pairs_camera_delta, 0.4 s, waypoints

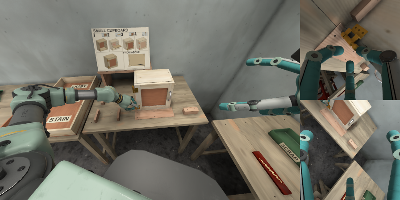R 255 -16 272, -25 -3 97, 89 -40 22, 142, tips 0 -82 147, 71 41 147, -71 41 147. L -109 43 773, 52 32 79, -8 -90 42, 29, tips 0 22 146, 20 -11 146, -20 -11 146. Base. Head 19 45. Camera 665, 0 -70 -71

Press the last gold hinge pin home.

R: position x=+0 y=-2 z=+3 rotation rx=-0.2 ry=+0.0 rz=+0.0 | L: position x=-3 y=+1 z=-6 rotation rx=-1.0 ry=-0.4 rz=+0.4 grip=+1 thumb thumb_x=+0 thumb_y=+2 thumb_z=+3 index index_x=+0 index_y=+0 index_z=+0 middle middle_x=+0 middle_y=+0 middle_z=+0 | base forward=+0 left=+0 turn_left=+0.0
